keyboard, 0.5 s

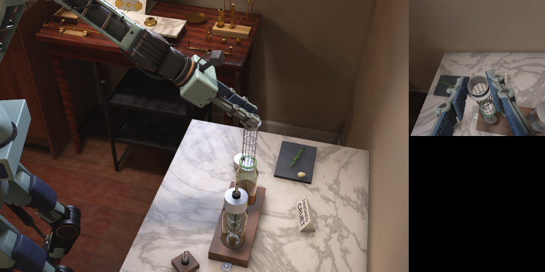R 107 682 867, 78 63 5, 7 -1 -100, 34. Base. Camera 1869, 0 66 76, 100 -1 0

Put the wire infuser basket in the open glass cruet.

> f88 x6
